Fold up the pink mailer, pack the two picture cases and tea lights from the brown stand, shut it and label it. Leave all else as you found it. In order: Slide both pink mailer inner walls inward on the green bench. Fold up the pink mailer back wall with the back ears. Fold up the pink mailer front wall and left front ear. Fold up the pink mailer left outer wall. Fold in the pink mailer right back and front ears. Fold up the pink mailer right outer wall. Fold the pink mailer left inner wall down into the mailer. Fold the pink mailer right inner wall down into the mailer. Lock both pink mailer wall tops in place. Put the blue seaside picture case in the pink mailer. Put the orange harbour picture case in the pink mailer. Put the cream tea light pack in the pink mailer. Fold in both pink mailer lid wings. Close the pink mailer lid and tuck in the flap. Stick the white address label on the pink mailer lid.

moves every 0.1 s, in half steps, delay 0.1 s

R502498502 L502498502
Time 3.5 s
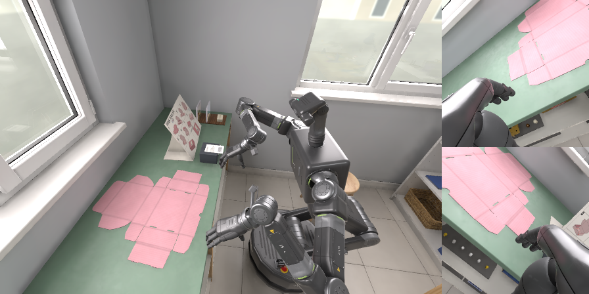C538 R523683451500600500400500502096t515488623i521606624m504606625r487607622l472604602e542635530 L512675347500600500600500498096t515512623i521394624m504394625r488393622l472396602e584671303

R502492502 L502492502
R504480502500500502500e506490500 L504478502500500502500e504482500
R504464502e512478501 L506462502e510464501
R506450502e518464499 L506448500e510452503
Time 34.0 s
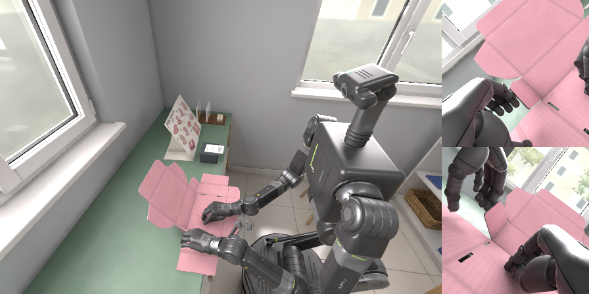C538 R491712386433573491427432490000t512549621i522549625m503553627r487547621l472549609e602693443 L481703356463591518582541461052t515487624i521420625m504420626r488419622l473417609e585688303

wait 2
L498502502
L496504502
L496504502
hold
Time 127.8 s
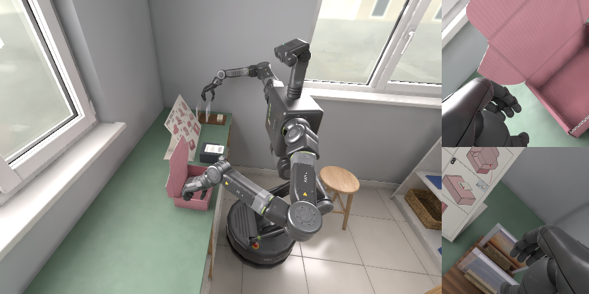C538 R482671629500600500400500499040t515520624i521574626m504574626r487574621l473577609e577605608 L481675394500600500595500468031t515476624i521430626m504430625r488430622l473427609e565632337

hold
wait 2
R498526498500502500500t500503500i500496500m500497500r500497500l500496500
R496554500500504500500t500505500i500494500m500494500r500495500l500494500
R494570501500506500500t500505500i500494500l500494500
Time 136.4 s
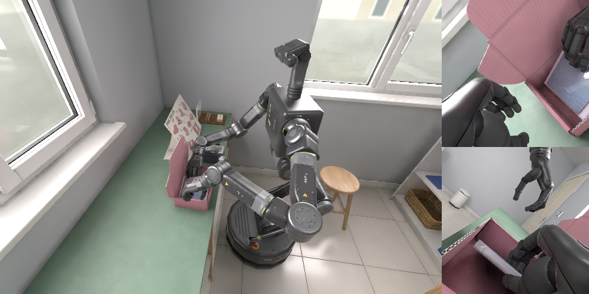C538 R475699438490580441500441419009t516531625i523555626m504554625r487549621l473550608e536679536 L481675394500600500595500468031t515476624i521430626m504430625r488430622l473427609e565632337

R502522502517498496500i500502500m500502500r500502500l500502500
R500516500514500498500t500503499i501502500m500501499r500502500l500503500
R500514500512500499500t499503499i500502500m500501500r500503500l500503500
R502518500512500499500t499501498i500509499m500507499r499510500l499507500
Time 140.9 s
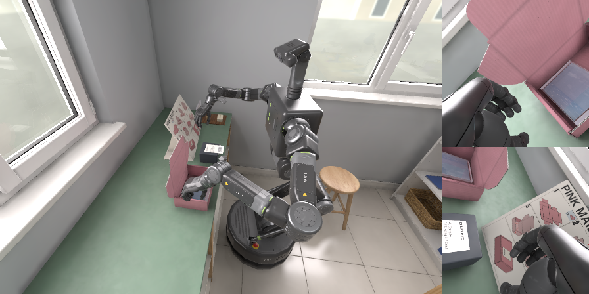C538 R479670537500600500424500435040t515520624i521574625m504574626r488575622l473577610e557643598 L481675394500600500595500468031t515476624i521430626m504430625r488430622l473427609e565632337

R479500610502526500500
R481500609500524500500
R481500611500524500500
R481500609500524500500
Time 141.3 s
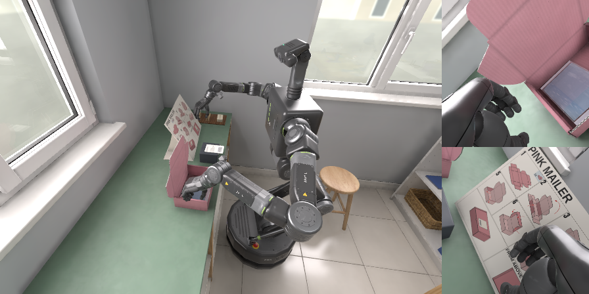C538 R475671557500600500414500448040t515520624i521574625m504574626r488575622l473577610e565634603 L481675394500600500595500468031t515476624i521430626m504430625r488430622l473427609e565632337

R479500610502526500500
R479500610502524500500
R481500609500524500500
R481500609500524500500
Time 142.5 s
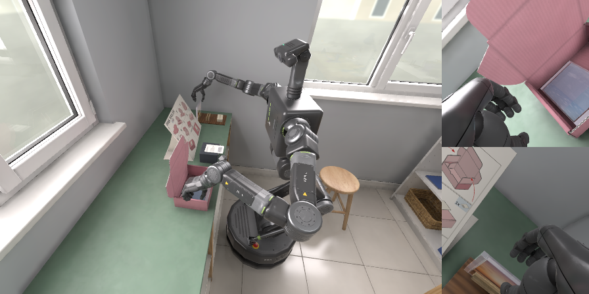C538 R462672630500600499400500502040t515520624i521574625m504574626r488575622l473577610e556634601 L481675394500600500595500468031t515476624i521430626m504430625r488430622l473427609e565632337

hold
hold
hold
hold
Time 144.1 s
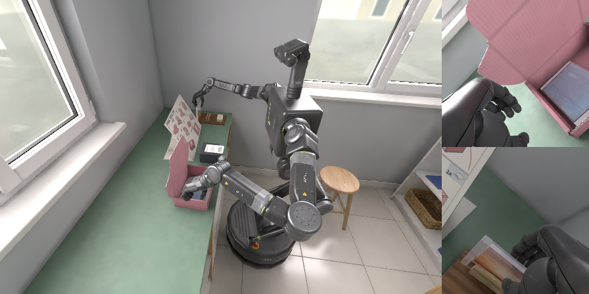C538 R461686632500600500400500503024t515526624i521565625m504563626r488566622l473570610e554639598 L481675394500600500595500468031t515476624i521430626m504430625r488430622l473427609e565632337

R500496498t500504500i500495500m500494500r500495500l500495500
Rt500504500i500495500m500494500r500495500l500495500
Rt500504500i500495500m500494499r500495500l500494500
Rt500504500i500494500m500494499r500495500l500494500
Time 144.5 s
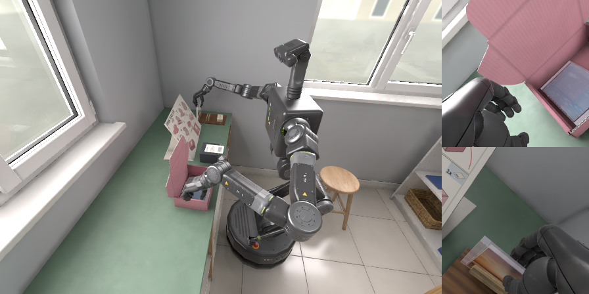C538 R461686632500600500400500503013t515530624i521559626m504556626r488560622l473564610e554639598 L481675394500600500595500468031t515476624i521430626m504430625r488430622l473427609e565632337

Rt500504500i500494500m500495500r500495500l500494500
Rt500499500i500494500m499500500r500495500l500494500
Rt500506498i500497498m500498498r500493500l500491500
R502494498t502518494i499492496m500495497
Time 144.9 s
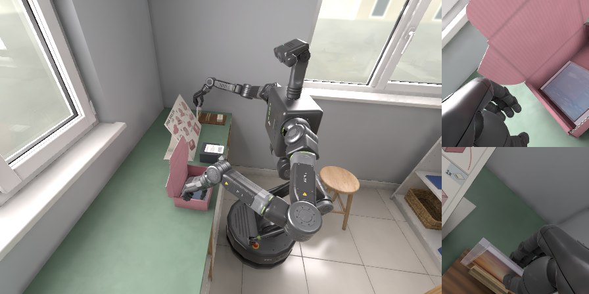C538 R461686632500600500400500503009t515531625i521555627m504554626r488553622l473556610e554639598 L481675394500600500595500468031t515476624i521430626m504430625r488430622l473427609e565632337

R502474498t503527489i499487493m501493496
R502448498t503528489i499486494r501495498
R500424498i498485494m501492496r501494497
R501414492e503464512
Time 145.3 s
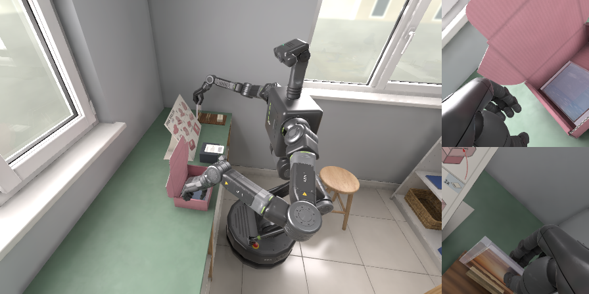C538 R461681632500600500400500503005t516534624i522554625m504553625r487551623l473551610e555638599 L481675394500600500595500468031t515476624i521430626m504430625r488430622l473427609e565632337

R506412466500494500500i498483492
R513422437500486502500t501525489r501498499
R518444412498480502500
R520466398498476502500
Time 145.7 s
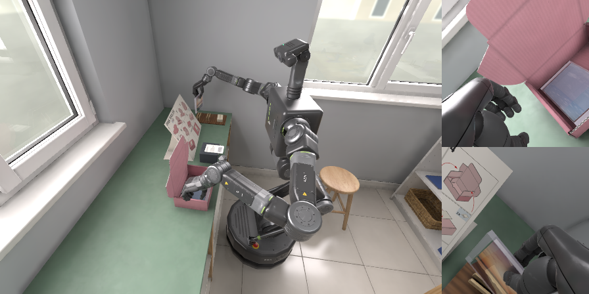C538 R463663623499600500400499496004t517535624i517556626m505552625r488547621l473550610e558631602 L481675394500600500595500468031t515476624i521430626m504430625r488430622l473427609e565632337

R521482390498474502500t499524490i503481492
R521492388498474502500
R519496389498476502500
R519498389498476502500i498483492
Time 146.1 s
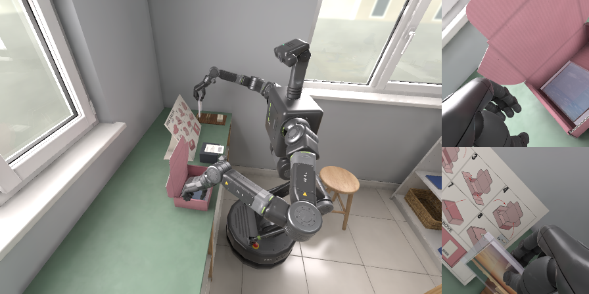C538 R467660600498600500402498478005t517535624i522555626m505553625r488550622l473550610e566627605 L481675394500600500595500468031t515476624i521430626m504430625r488430622l473427609e565632337

R521498388496474502500
R521498390496474502500
R521498390498474502500
R521500390498474502500
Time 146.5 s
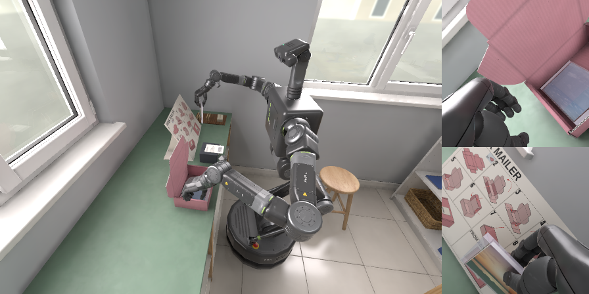C538 R472660577497600498408496461005t517535624i521555625m505553625r488550622l473550610e569626606 L481675394500600500595500468031t515476624i521430626m504430625r488430622l473427609e565632337

R519500389498474502500
R519498391498476502500t498525489i499483493
R519498391498476502500
R521498390498476502500
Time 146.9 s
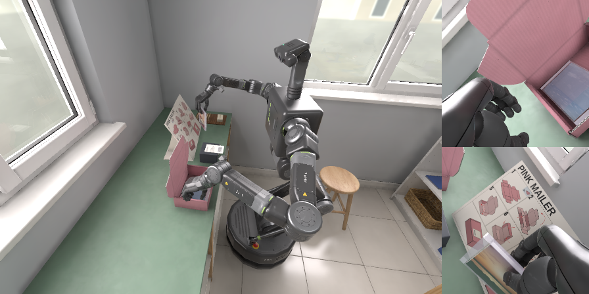C538 R476660554496600496417495445005t517535624i522555626m505553625r488550622l473550610e565632604 L481675394500600500595500468031t515476624i521430626m504430625r488430622l473427609e565632337

R520498392498474502500
R520498392498474504500
R519498391498476504500
R520498392498476502500
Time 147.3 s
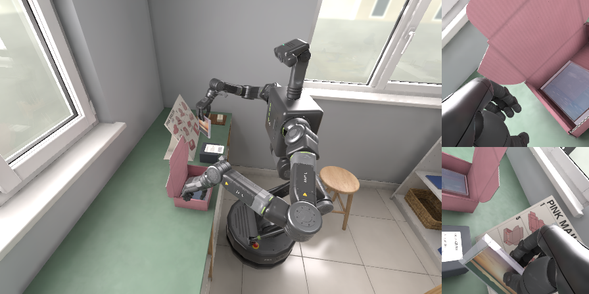C538 R480660531495600494429492430005t517534624i522555626m505553625r488550622l473550610e555641598 L481675394500600500595500468031t515476624i521430626m504430625r488430622l473427609e565632337

R520498392498474502500
R520498394498476502500
R521498390498476502500
R519498389498474502500
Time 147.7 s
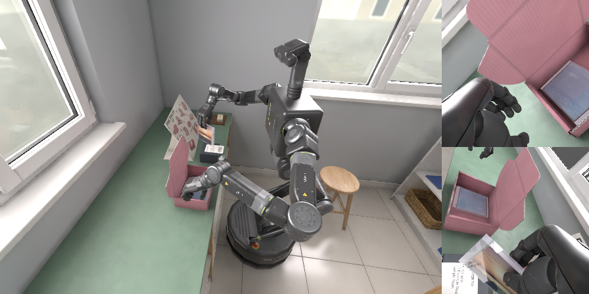C538 R484660507495600492442491419005t517534624i522554626m505553625r488550622l473550610e543648588 L481675394500600500595500468031t515476624i521430626m504430625r488430622l473427609e565632337

R517498391498474502500
R514498393498474502500
R506498392498476504500
R500498391498476504500
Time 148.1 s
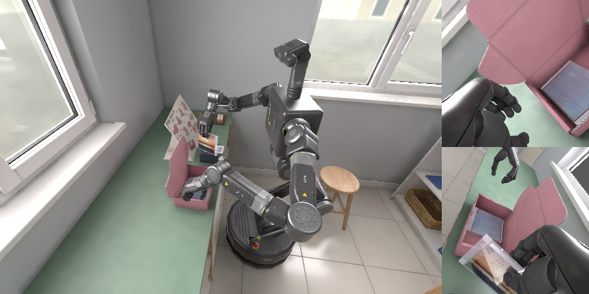C538 R487660484495599491459489409005t517534624i522554626m505553625r488550622l473550610e529653573 L481675394500600500595500468031t515476624i521430626m504430625r488430622l473427609e565632337

R490498392498476502500
R484498393498474502500
R480498393498474504500t497526489i497485493r500496498
R478498395498476504500
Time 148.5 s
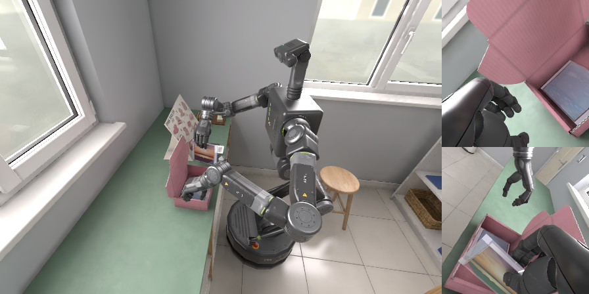C538 R485660460496599489477488403005t517534624i522554626m505553625r488550622l473550610e517654554 L481675394500600500595500468031t515476624i521430626m504430625r488430622l473427609e565632337

R478500397498476504500
R475504399496478504500i501483493r501496498
R470520408485482504500
R465540421477488505500
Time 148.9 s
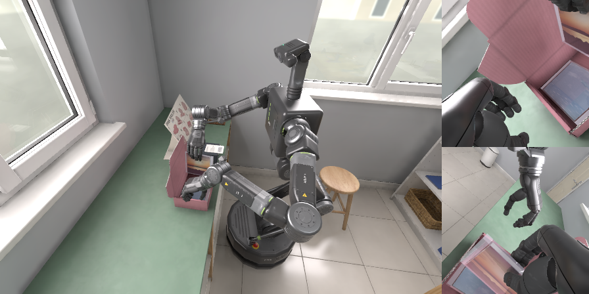C538 R480661438496599486494486401005t516534624i523554626m505553625r487550622l473550610e510650534 L481675394500600500595500468031t515476624i521430626m504430625r488430622l473427609e565632337

R471562452469494507500i496487494m500493497
R484570482465498508500l500498499
R494550501473502505500
R498518504
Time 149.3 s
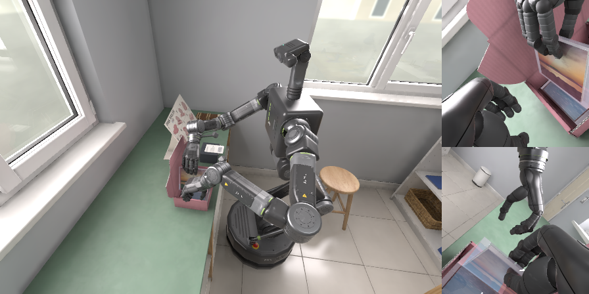C538 R475674427493594466499466406005t515533624i523554625m504552625r488551622l473550609e515659527 L481675394500600500595500468031t515476624i521430626m504430625r488430622l473427609e565632337

Rt499527489i497486494
hold
hold
R502498504i499484493
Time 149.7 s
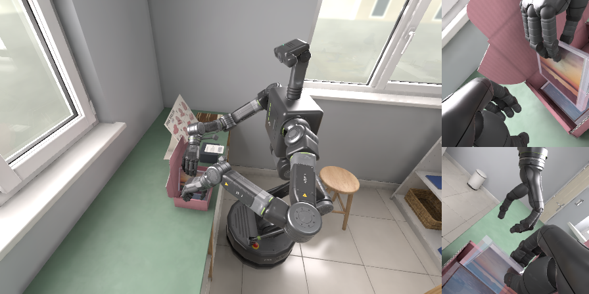C538 R474674427492593464499463407005t515534624i521555626m504553625r488550622l473549609e517662528 L481675394500600500595500468031t515476624i521430626m504430625r488430622l473427609e565632337

R503498506
R503498506
hold
hold
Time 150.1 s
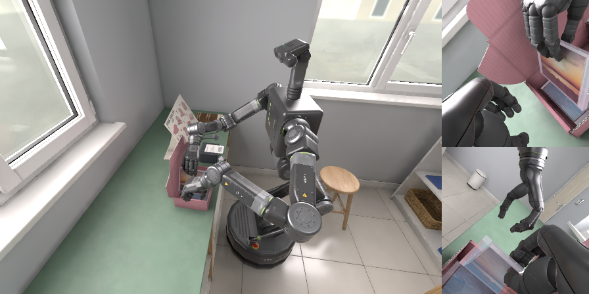C538 R474675428492593464498463407005t515534624i522554626m504553625r488550622l473549609e517662529 L481675394500600500595500468031t515476624i521430626m504430625r488430622l473427609e565632337

R502520502496498500500
R500542502494498499500
R500554504492500499500
R500548504490500501500
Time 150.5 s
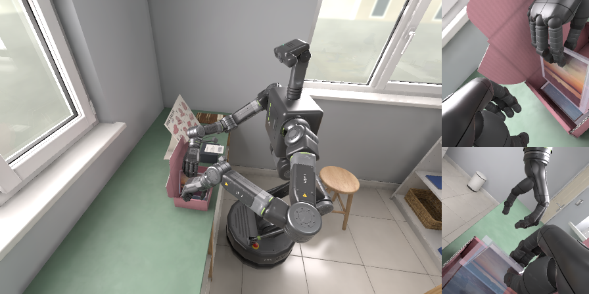C538 R474680428493592461499461408005t515534624i522554626m504553625r488550622l473549609e519665529 L481675394500600500595500468031t515476624i521430626m504430625r488430622l473427609e565632337

R502542516488500501500
R505530531486500502500
R508528539484502502500
R508528539484500502500
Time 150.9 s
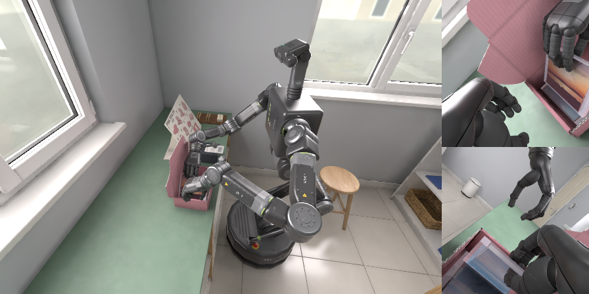C538 R474688432492588452499452412005t515533624i522554626m504552625r488550621l473549609e525671532 L481675394500600500595500468031t515476624i521430626m504430625r488430622l473427609e565632337

R506532535488500501500
R505532529492500501500
R505534529494500499500
R505536527t501528488i498485493r500498499
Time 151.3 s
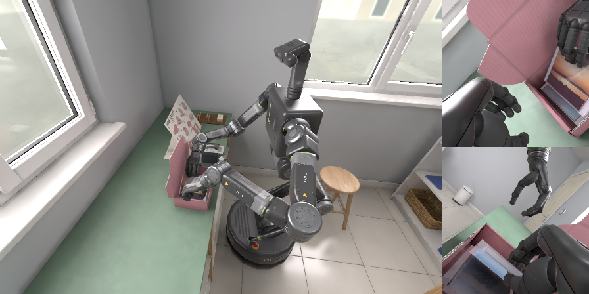C538 R475693438490582444500444417006t515532624i522554625m504553625r488549621l473549609e532676537 L481675394500600500595500468031t515476624i521430626m504430625r488430622l473427609e565632337

R504528517500498498500
hold
R504512502506500499500
hold
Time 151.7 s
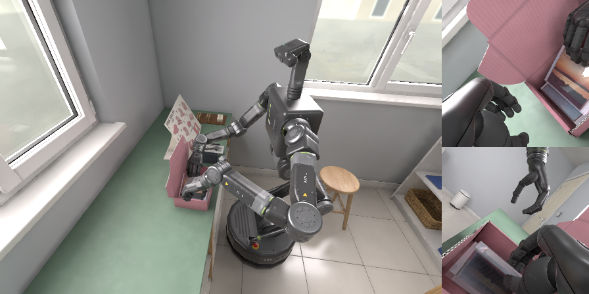C538 R476696440491580441500440420008t515531624i521554625m504554626r487549621l473549609e535678538 L481675394500600500595500468031t515476624i521430626m504430625r488430622l473427609e565632337

hold
R502516504510498497500t501523492i499489496m500493497r501499500
R502520504512498497500t500508498i500496499m500498499r500499500
R504522504514500498500t500499500i500501500m500501500r500501500l500501500
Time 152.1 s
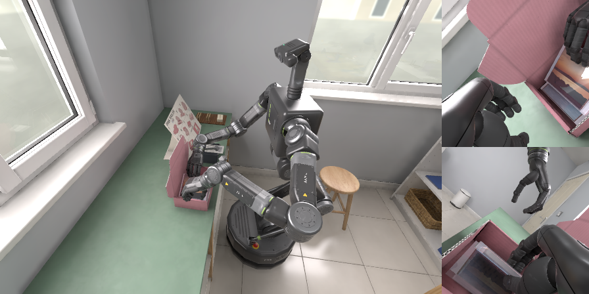C538 R476697440491581442500441419009t515531624i521555625m504555626r488550621l473549609e535678538 L481675394500600500595500468031t515476624i521430626m504430625r488430622l473427609e565632337

R502524504514500498500i500501500r500501500l500502500
R500520500514500498500t499502499i500501500m500501500r500502500l500503500
R500516500514500498500t499503499i500502500m500501500r500503500l500503500
R502518500514500498500t500501499i500507500m501505499r500507500l500505500
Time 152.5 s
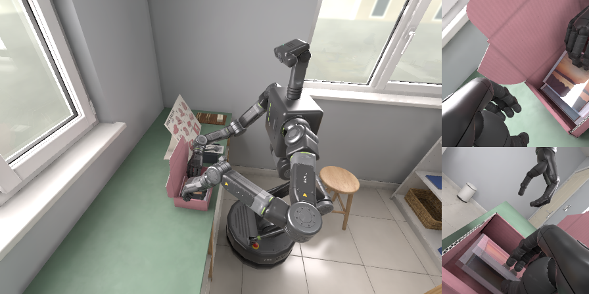C538 R476701441492585448499448415020t515523625i521557626m504558627r487551621l473551609e534678538 L481675394500600500595500468031t515476624i521430626m504430625r488430622l473427609e565632337

R502516500512500497500t500498499i500513499m501512499r500513500l499514500
R502514500514500498500t500492498i499519498m501519498r500516500l499520501
R500510502516500498500t500486499i499521499m500520499r500518501l500524501
R501504508518500498500t500484499i500517500m499517499r500519501l499523500
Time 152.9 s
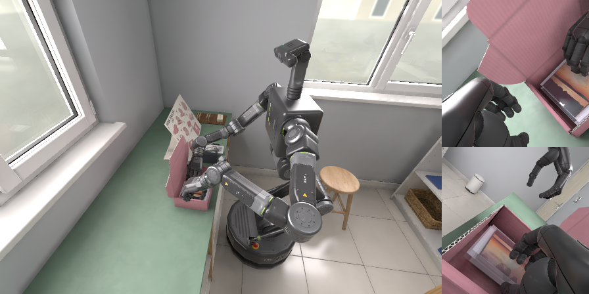C538 R476705441493590457498457410042t515518624i521574624m505575625r487567621l472569610e532676538 L481675394500600500595500468031t515476624i521430626m504430625r488430622l473427609e565632337

R503498512521500496500t500485500i500513501m499513500r500521500l500519499
R502490516523500497500t500492501r500514500l501511498
R504482515527500497500t500498501r500509499
R503466510529502495500r500503500
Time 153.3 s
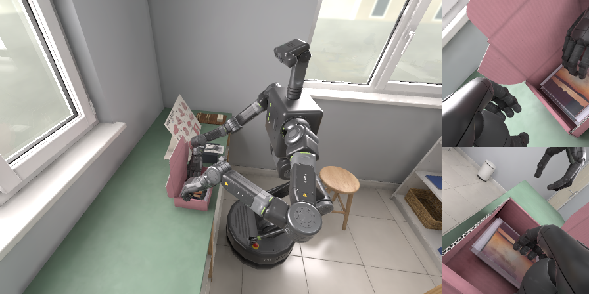C538 R476705444496596472498472404074t515501624i521590625m504590625r487589622l472591608e528673538 L481675394500600500595500468031t515476624i521430626m504430625r488430622l473427609e565632337

R503448506529506495500t500501500
R504420504529514495500l500499500
R505402511529522495500
R508408539519526494500
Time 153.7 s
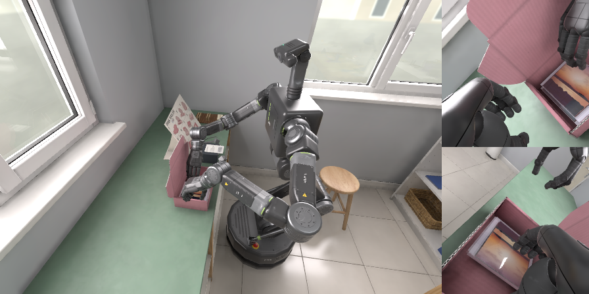C538 R477692446498600493490493401073t515503625i521590625m504591625r487591622l473591608e520665537 L481675394500600500595500468031t515476624i521430626m504430625r488430622l473427609e565632337

R514434574507526495500e495476560
R518460603500526496500
R519478611498524496500
R519490611496524496500
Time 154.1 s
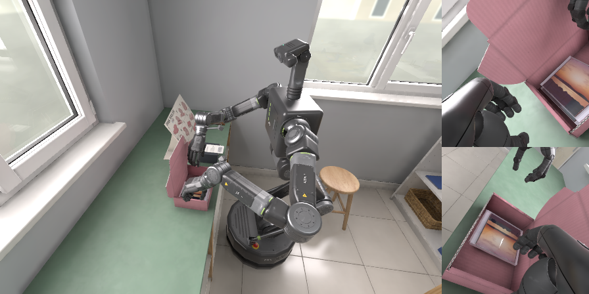C538 R480680463500600499471499404073t515503625i521590625m504591625r487591622l473590608e518659548 L481675394500600500595500468031t515476624i521430626m504430625r488430622l473427609e565632337

R519494611496524498500
R519498613498526498500
R518500605498524498500
R512500568498514498500
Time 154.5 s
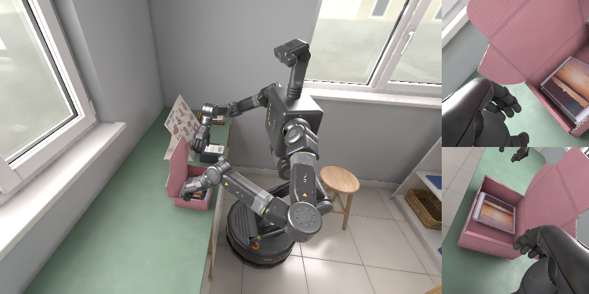C538 R483679486501600496453497412073t515503625i521590625m504591625r487591622l473590608e530660568 L481675394500600500595500468031t515476624i521430626m504430625r488430622l473427609e565632337

hold
hold
hold
hold
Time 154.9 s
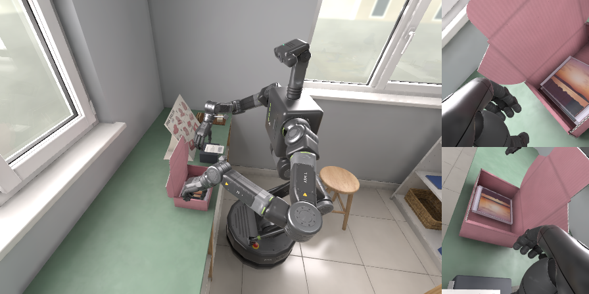C538 R484679491502600495450497413073t515503625i521590625m504591625r487591622l473590608e536659575 L481675394500600500595500468031t515476624i521430626m504430625r488430622l473427609e565632337

hold
hold
hold
hold
R507500545498512498500
